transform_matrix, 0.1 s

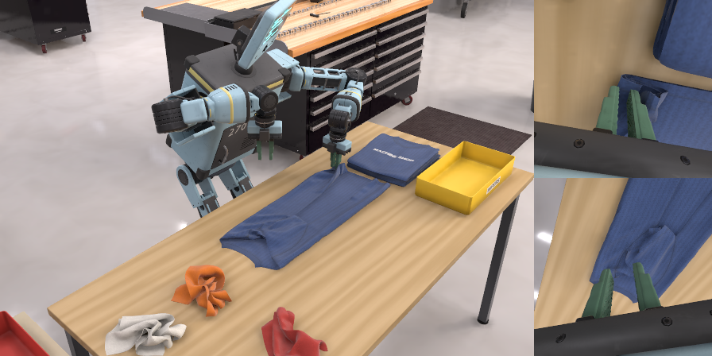R 395 -195 259, -1 -1 -100, 76 65 -1, 26. L 370 245 28, -4 0 -100, 100 1 -4, 12. Base. Camera 1529 -1376 1138, -60 62 -51, 73 68 -2
right matrix: -0.647 0.762 -0.008 0.395 0.762 0.647 -0.006 -0.195 0.000 -0.010 -1.000 0.259; gripper: 0.026
left matrix: -0.006 0.999 -0.035 0.370 1.000 0.006 -0.002 0.245 -0.001 -0.035 -0.999 0.028; gripper: 0.012
base: 0.000 0.000 0.000

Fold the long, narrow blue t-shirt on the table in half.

right matrix: -0.647 0.762 -0.008 0.395 0.762 0.647 -0.006 -0.195 0.001 -0.010 -1.000 0.259
left matrix: -0.006 1.000 0.001 0.388 1.000 0.006 0.004 0.245 0.004 0.001 -1.000 0.028
